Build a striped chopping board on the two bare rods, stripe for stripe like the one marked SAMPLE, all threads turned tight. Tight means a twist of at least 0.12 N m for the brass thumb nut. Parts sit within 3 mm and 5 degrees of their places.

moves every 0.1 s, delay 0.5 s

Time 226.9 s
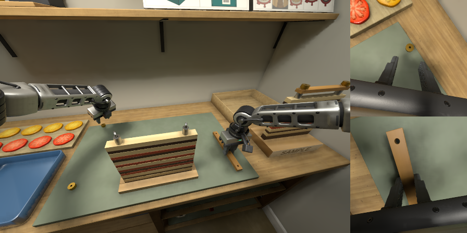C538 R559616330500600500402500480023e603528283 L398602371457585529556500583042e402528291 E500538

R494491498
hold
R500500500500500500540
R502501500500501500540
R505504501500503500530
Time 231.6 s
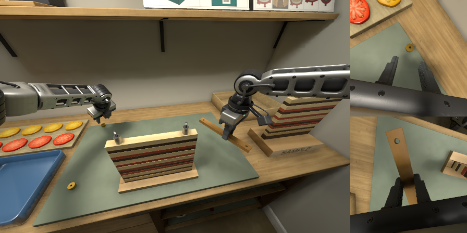C538 R545582325500600500428500431023e601513282 L398602371457585529556500583042e402528291 E500538

R467462487500482500500e479481504
R466464486500482501500e476483505
R464468486500481501500e474485506
R462475486500482500500e471487507
R460482486500482500500e468490508
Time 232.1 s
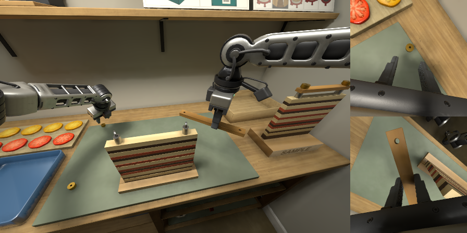C538 R530564320500600500453500412023e593505284 L398602371457585529556500583042e402528291 E500538

R458489487500482500500e466493508
R458495488500482500500e465496508
R460500489500483500500e466499507
R465505490500486501500
R477509494500491501500
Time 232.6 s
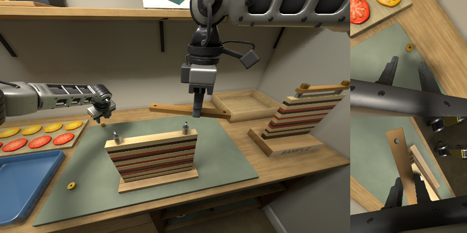C538 R507546311500600500489500401023e576495288 L398602371457585529556500583042e402528291 E500538

R489511497500495500500
R496507499
R499503500
hold
hold
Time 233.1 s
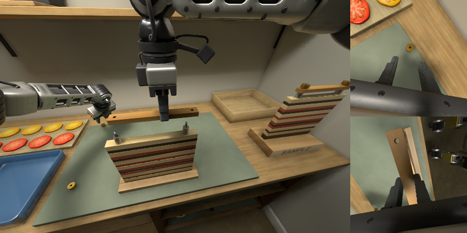C538 R488546306500600500517500402023e559495292 L398602371457585529556500583042e402528291 E500538

R501502500500500502500
R501505500
R501506500500501501500
R500506501
R500507500
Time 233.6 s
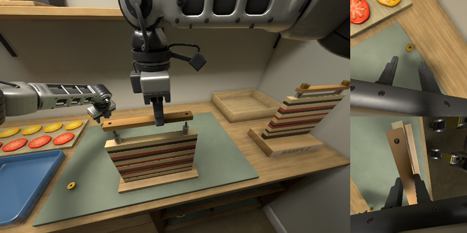C538 R487549306500600500519500402023e558496293 L398602371457585529556500583042e402528291 E500538

R500507500
R499505500
R497504501
R499503500
R502502499
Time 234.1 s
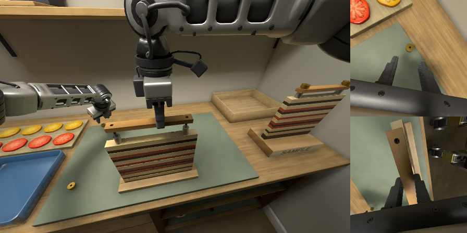C538 R487551306498600500518500402023e559497293 L398602371457585529556500583042e402528291 E500538

R503501499500500501500
R503500499
R501500500
R500501501
R500502501
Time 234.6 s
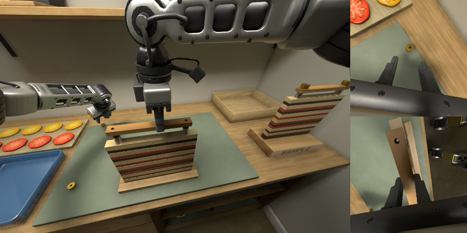C538 R487554306498600500518500402023e559498294 L398602371457585529556500583042e402528291 E500538

hold
R500500500
hold
L500500500500500500496
L499500501500503500500
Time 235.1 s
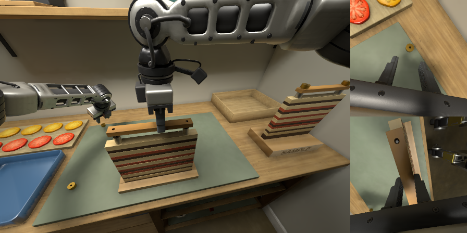C538 R487555306498600500518500402023e560499294 L398602371457585529556500583042e402528291 E500538

L498501501500506500500
L496501502500510500500
L494502503500513500500
L492503504500516500500
L491504505500517500500
L490504506500517500500
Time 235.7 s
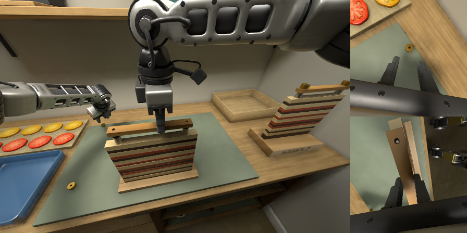C538 R487555306498600500518500402023e560499294 L398602371458585531559500581038e402528290 E500538

L491504507500517500500
L491503507500517500500
L491502507500517500500
L492502507501517500500
L494503506501517500500
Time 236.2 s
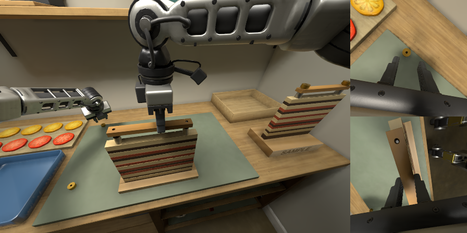C538 R487555306498600500518500402023e560499294 L394603373468585541579500562038e396529286 E500538

L496505504500515500500
L498507502500512500500
L500513501500507500500
L500518501500503500500
L501523500
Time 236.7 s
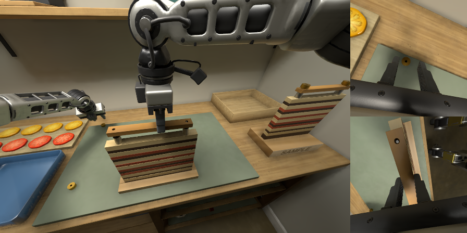C538 R487555306498600500518500402023e560499294 L389605377482585549594500534038e392532283 E500538

L500523500
R500503500 L500519500
R500506500 L500512500
R500505500 L500506500
hold
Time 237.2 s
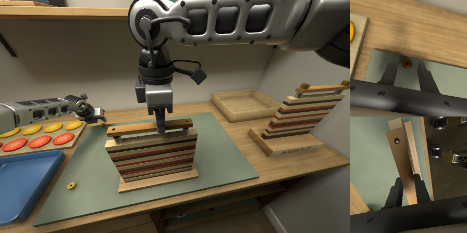C538 R487555306498600500518500402023e560499294 L388612378490585551598500519038e392537283 E500538

hold
R500500500500500500517 L500500500500500500462
hold
hold
hold
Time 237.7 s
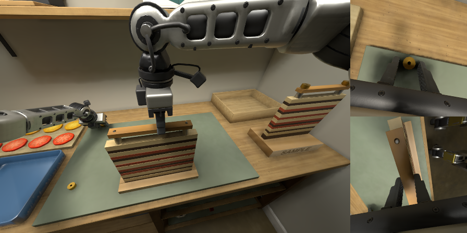C538 R487556306498600500518500402023e560499294 L388619378490585551598500519038e394542284 E500538

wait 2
R500492500 L500491500
R501483500 L501481500
R508478499 L503475498500499500500
R518478499 L507474496500496500500e494479497
R533486498 L520473491500491500500
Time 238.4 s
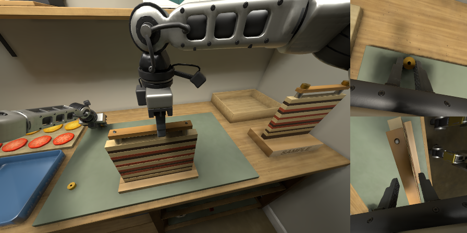C538 R487556306498600500518500402040e560500294 L388619378490585551598500519023e394542284 E500538

R546495497 L531472486500486500500
R552502496500500499500e547504486 L538473482499483500500
R553506495500500499503e547506483 L542474481499482500500
R552509494e547511481 L543474480500481500500
R552511494e546515479 L543474480500481500500
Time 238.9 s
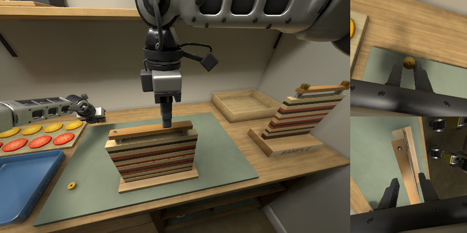C538 R493547305498600500518500402040e563497292 L391608377488585551597500523023e391536282 E500538

R551513493e543517476 L544474481500482500500
R550515492 L544474481499483500500
R550517493 L544474481499484499500
R550518495 L544473481500485499500e528482512
R550518497500500498500 L544473480500486500500e530481511
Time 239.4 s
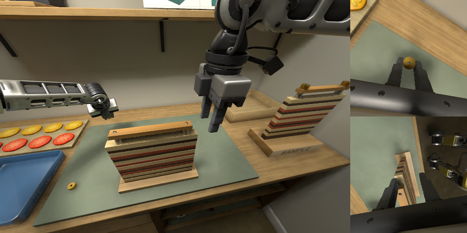C538 R521550303498600500518501402043e589500284 L413593367472585545585500553023e393523283 E500538

R549519499 L543472480500486500500
R547519501 L543473480499487500500
R543518503 L543474479499488500500
R533514502 L543474478500488500500
R522509501 L543474477500488500500
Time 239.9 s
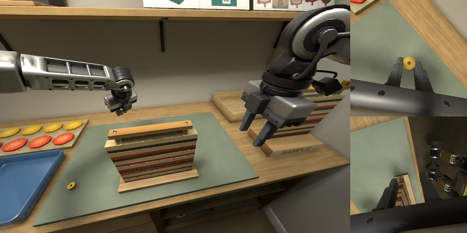C538 R549558300498600500518501402043e612511269 L436579356460585534565500576023e405513290 E500538

R510504501 L542476475500488500500e537485501
R503501501 L542477474500489499500e540478495
L542478473500489499500e543474489
L543480471500489500500e545475486
L543482470500489500500e546477482
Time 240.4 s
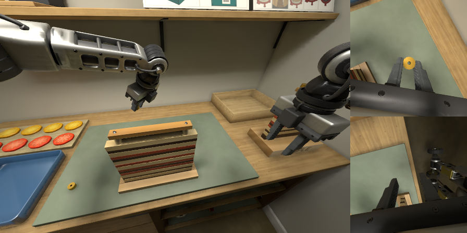C538 R572568300499600500519500402043e623524251 L463562343453585522543500590023e427504295 E500538

L542483469500489500500e544483481
L542484468500489500500e540493485
L542486468499489500500e537500488
L539491470499489499500e533504490
L534496473500490499500e525511496
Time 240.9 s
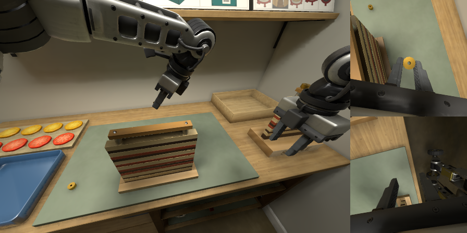C538 R573568300500600500519500402043e624524250 L484552329449585513525500597023e446494291 E500538

L521503482500493500500e515514503
L510509491500496500500e506511505
L503507497
hold
hold
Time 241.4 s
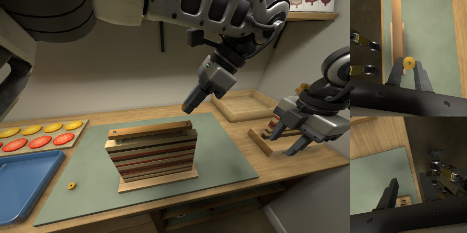C538 R573568300500600500519500402043e624524250 L506545312448585502504500600023e468490283 E500538

L495502501
L489505501e491494501
L487506500e490492499
L488504500e491492499
L493503500e496494498
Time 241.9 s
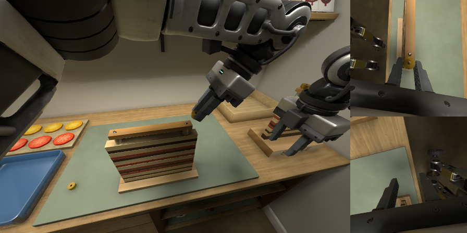C538 R573568300500600500519500402043e624524250 L511547309448585499499500600023e472494284 E500538

L498503500e501496497
L500504500e503497496
L500504500e503498497
L500504500e502500499
L500503500500501500500e501500500
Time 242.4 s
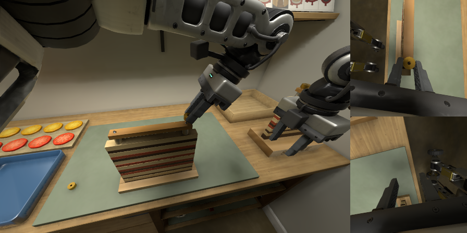C538 R573568300500600500518500402043e624524250 L505549309448585499499500600023e468492284 E500538

L500502501500508500500
L500502500500515500500
L500502500500519500500
L500502501500520500500
L500502501500519500500
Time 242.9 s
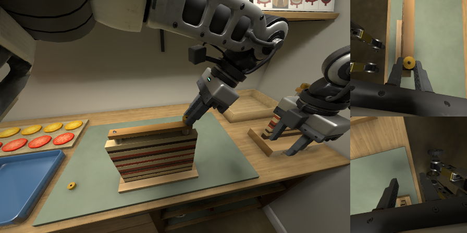C538 R573568300500600500519500402043e624524250 L505551309448585499499500600022e468490282 E500538

L500502500500519500500
L500502500500520500500
L500502500500519500514
L500502501500511500500
L500502501500504500500
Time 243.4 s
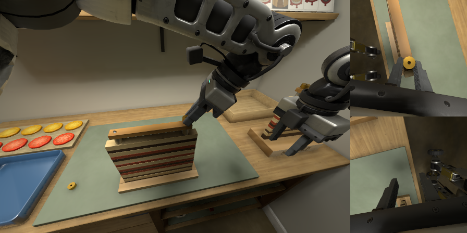C538 R573568301500600500519500402043e624524251 L505551309450585514528500596022e466487281 E500538

hold
L500499499500500499500
L500500500499500498500
L500500500497500496500
L500501500495500492500
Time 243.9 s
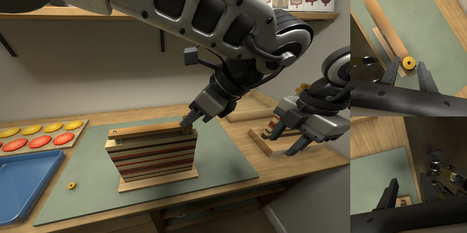C538 R573568300500600500518500402043e624524250 L505552309455585528553500585036e462484281 E500538

L500501500493500489500
L499501500492500487500
L500501500491500487500
L500502500491500487500
L500502500491500486500
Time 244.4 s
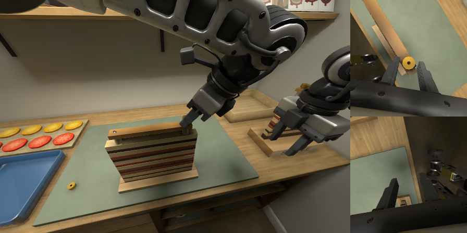C538 R573568300500600500518500402043e624524250 L505552309462589524554500584036e457485282 E500538

L500501500492500487500
L500501500493500488500
L501501500494500491500
L500501500496500494500
hold
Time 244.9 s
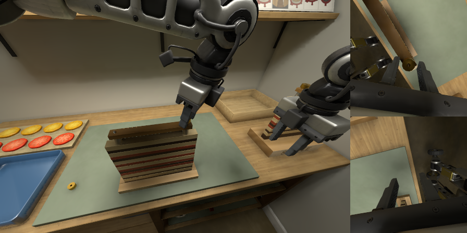C538 R573568300500600500519500402043e624524250 L505553309486599509554500584036e443488287 E500538

hold
hold
L500500500500500500464
hold
hold
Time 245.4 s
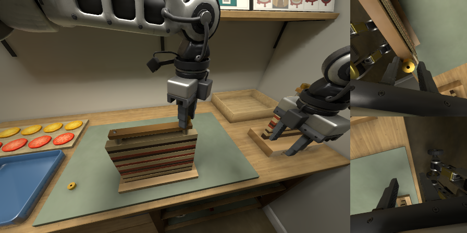C538 R573568300500600500518500402043e624524250 L505553309500600500554500584036e436492289 E500538

hold
L500500500500511500500
L500500500500532500500
L500500500500546500500
L500500500500550500500
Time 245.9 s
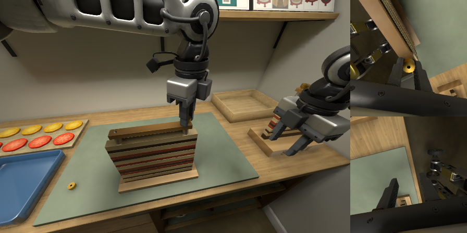C538 R573568300500600500518500402043e624524250 L505553309500600500554500584022e436492290 E500538

L500500500500550500500
L500500501500550501500
L501500501500551501500
L501500500500551500500
L501500500500550500500
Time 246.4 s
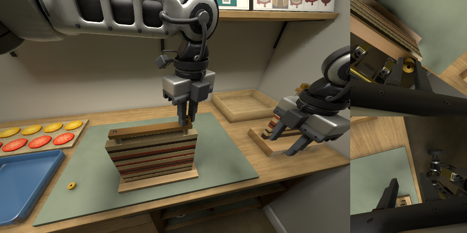C538 R573568300500600500519500402043e624524250 L505553309500600500588500548021e435495291 E500538

L501500500500550500500e501507503
L501500500500551500500
L501500500500551500500
L501500500500551500500
L502500500500551500500
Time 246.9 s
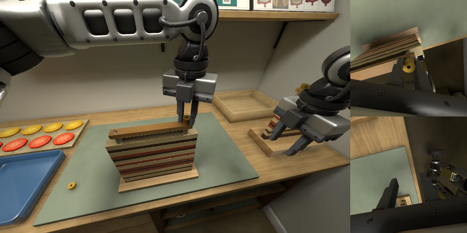C538 R573568300500600500519500402043e624524250 L505553309500600500590500456021e434502295 E500538

L502500500500551500500
L502500500500551500500
L502500500500550500500
L502500499500550500500
L501500499500551500500
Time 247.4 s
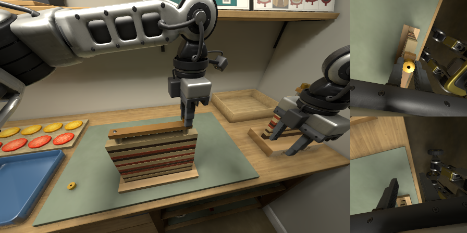C538 R573568300500600500518500402043e624524250 L505553309500600500516500401021e434507297 E500538

L501500500500551500500e500496499
L501500500500551500500
L501499500500551500500e501499500
L501499500500551500500
L501499499500551500500e500496499
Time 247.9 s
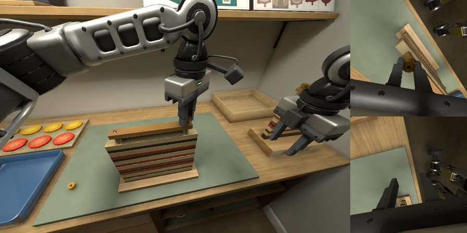C538 R573568300500600500518500402043e624524250 L505553309500600500428500430021e435513299 E500538

L501499499501539500500
L500499500500519500500
hold
hold
hold
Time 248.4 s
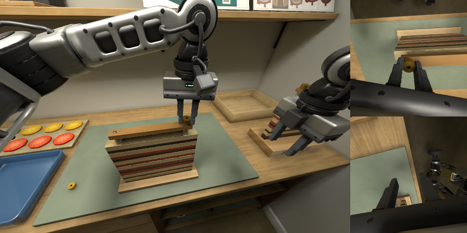C538 R573568300500600500519500402043e624524250 L505553309500600500402500519021e435513299 E500538

hold
hold
hold
L500498499
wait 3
L500498500500500500519
hold
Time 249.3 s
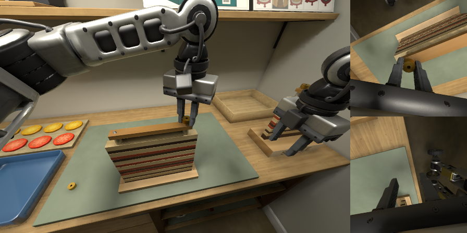C538 R573568300500600500518500402043e624524250 L505553309500600500410500544021e435513299 E500538

hold
hold
L500501500
hold
hold
hold
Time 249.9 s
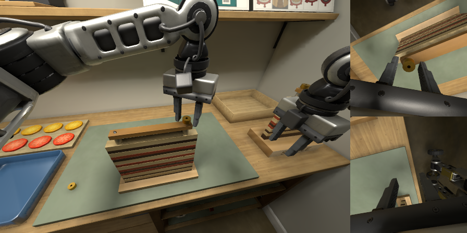C538 R573568300500600500518500402043e624524250 L505553309500600500410500544040e435512299 E500538

hold
hold
L500501500
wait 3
L500492500
L500484500500499500500
L498484500501497500500e498486495
L495488499501495500500e495485494
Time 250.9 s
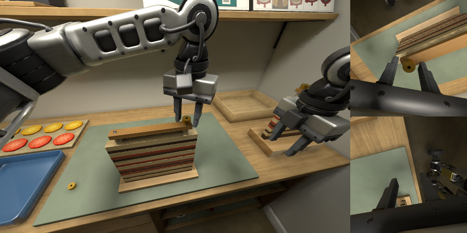C538 R573568300500600500518500402043e624524250 L505553309500600500410500544040e435512299 E500538

L491492499501490499500e489485493
L487495499501485499500e485488493
L485497499501483499500e484492494
L484498498501482500500
L484498498502482500500
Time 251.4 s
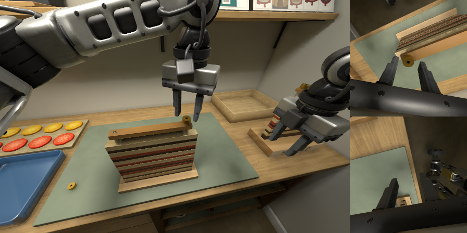C538 R573568300500600500518500402043e624524250 L504547309500600501409500541040e435509298 E500538

L484499498502482500500
L484499498502482500500
L484499498502482500500
L483499498502482500500
L483500498501482501500
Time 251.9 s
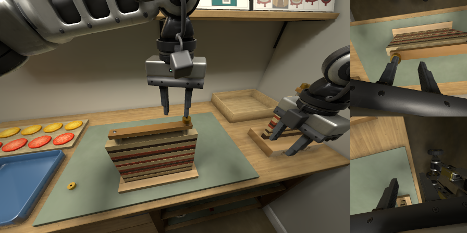C538 R573568300500600500519500402043e624524250 L496545308500600504400500510040e426503294 E500538

L483500498501482501500
L483500497502482501500
L482500497502482501500
L482499498501482501500
L482500498501482501500e487495491
